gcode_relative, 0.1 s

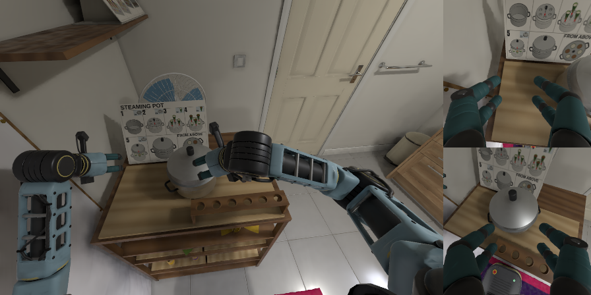R 454 -48 289, 63 23 -74, 34 -94 0, 69, tips 19 -43 131, 19 43 131, -19 42 131, -19 -42 131. L 557 291 234, 67 1 -74, 1 -100 0, 51, tips 18 34 131, 19 -34 131, -19 -34 131, -19 34 131. Base. Camera 134 -16 652, 71 -13 -69, -18 -98 0

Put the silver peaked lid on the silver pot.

T1 G91 G1 X0.0 Y0.0 Z0.0 A0.0 B0.0 C0.0 S69.8
T2 G91 G1 X0.0 Y0.0 Z0.0 A0.0 B0.0 C0.0 S52.3
